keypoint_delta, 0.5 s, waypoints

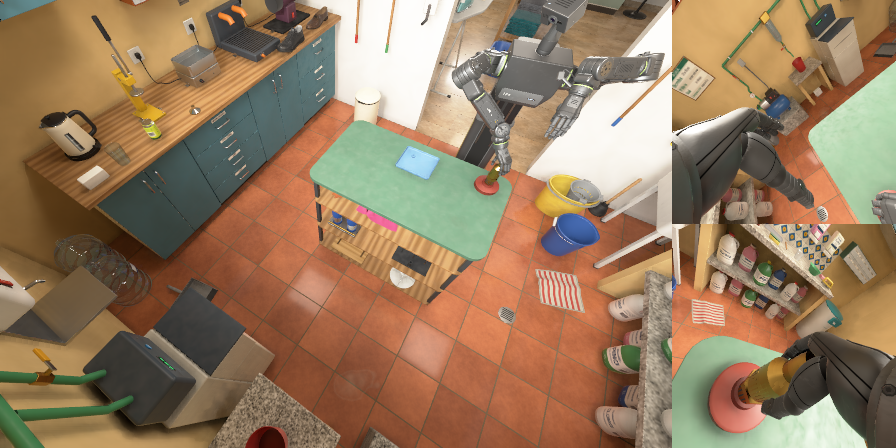R 814 1043 965, -1 100 2, 52 2 -86, 56, tips 12 5 105, 17 73 105, 3 73 106, -10 74 102, -23 75 92. L 798 695 846, 0 100 0, 52 0 86, 81, tips 13 10 103, 18 -89 104, 3 -90 105, -11 -90 102, -24 -88 86. Base. Camera 2045, 0 85 52, 100 0 0

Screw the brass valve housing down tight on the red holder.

R500498498474501458529498536t500500500i500500500m500500500r500500500l500500500 L501500500 B500500500
